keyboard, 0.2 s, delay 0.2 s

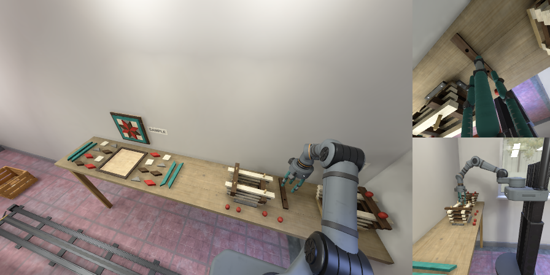R 515 777 470, -1 100 -1, 97 1 -24, 53. Base. Camera 868, 0 64 77, 100 0 0

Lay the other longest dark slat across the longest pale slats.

> f8 z4
